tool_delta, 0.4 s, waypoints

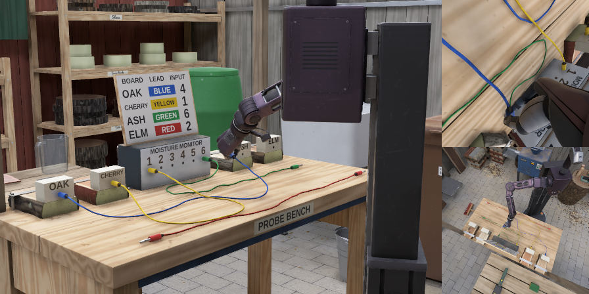R 34 384 1880, 11 53 84, -81 53 -23, 2, tips 14 29 104, 13 49 106, 6 38 52, -8 36 47, -18 35 43. Base. Camera 478, 0 19 98, 100 0 0

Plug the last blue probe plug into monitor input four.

R486562471489487467498t503523490i505477489m500500500r500499501l500500500 B500500500
